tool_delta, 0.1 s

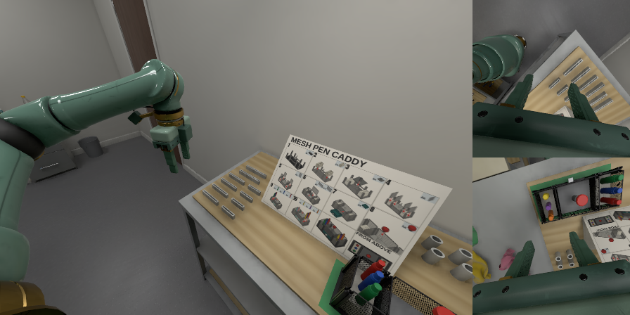R 459 248 32, 1 100 0, -72 0 70, 60. L -163 267 376, 0 100 0, 22 0 98, 60. Base. Camera 546, 0 56 83, 100 0 0

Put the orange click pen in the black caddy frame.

done
